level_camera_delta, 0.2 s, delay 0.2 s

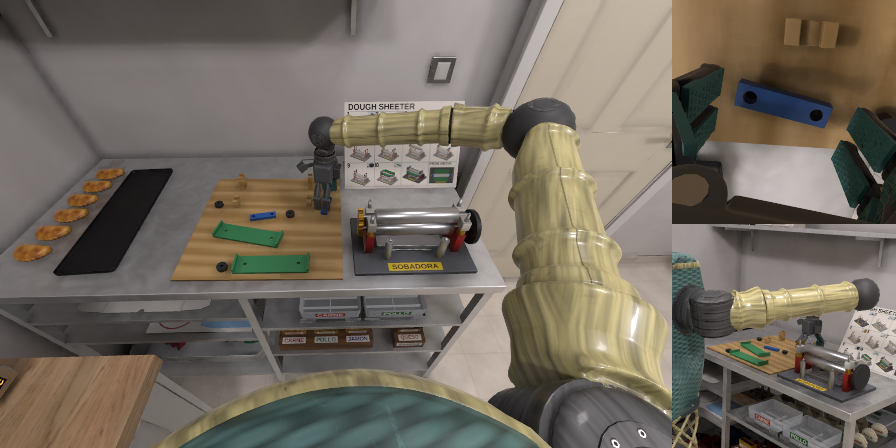R -34 588 705, 0 100 0, 20 0 98, 96. Base. Head -19 45. Camera 1497, 0 71 70, 100 0 0

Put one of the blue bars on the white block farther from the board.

R501515501500499499500
